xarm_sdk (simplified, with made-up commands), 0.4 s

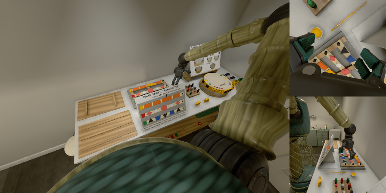R 635 -630 167, -1 3 -100, -53 85 3, 112. Base. Head -27 50. Camera 119 -35 819, 58 -29 -76, -45 -89 0
arm.set_servo_cartesian([635.0, -629.8, 166.6, 178.1, 0.3, -147.9])
arm.set_gripper_position(850)
base.move(0.0, 0.0, 0.0)
head.move(-26.9, 49.8)

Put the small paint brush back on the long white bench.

arm.set_servo_cartesian([681.4, -613.7, 205.4, 179.4, -0.1, -125.2])
arm.set_gripper_position(847)
base.move(-0.1, 0.0, 0.0)
